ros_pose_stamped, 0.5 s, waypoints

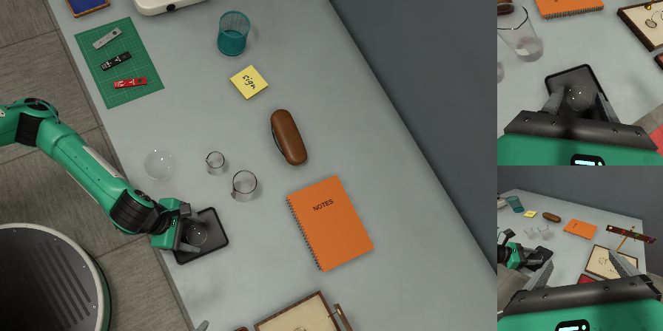R 468 -421 264, 83 19 -52, 34 -92 20, 110. L 560 -180 23, 51 -45 -74, -66 -75 0, 63. Camera 410 -348 1218, 28 19 -94, 82 -56 13
right_pose: {position: {x: 0.4676, y: -0.4213, z: 0.2636}, orientation: {x: 0.850, y: 0.199, z: 0.488, w: 0.003}}
right_gripper: {position: 0.1100}
left_pose: {position: {x: 0.5599, y: -0.1804, z: 0.0227}, orientation: {x: 0.871, y: -0.332, z: 0.339, w: 0.126}}
left_gripper: {position: 0.0629}

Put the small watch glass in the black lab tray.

right_pose: {position: {x: 0.4676, y: -0.4213, z: 0.2636}, orientation: {x: 0.850, y: 0.199, z: 0.489, w: 0.003}}
left_pose: {position: {x: 0.5431, y: -0.1659, z: 0.0844}, orientation: {x: 0.873, y: -0.333, z: 0.335, w: 0.125}}
left_gripper: {position: 0.0849}
